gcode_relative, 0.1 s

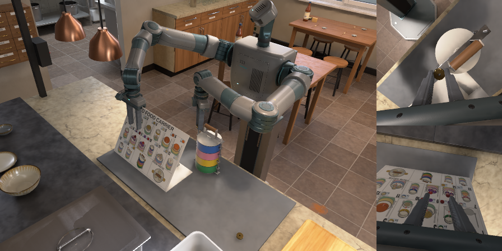R 704 -259 250, 0 0 -100, 1 -100 0, 49. L 473 -41 246, 0 0 -100, 58 82 0, 26. Base. Camera 1393 709 1102, -60 -54 -59, -69 72 4

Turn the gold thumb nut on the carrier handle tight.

T2 G91 G1 X0.0 Y0.0 Z0.0 A-0.1 B-0.1 C-11.4 S20.2
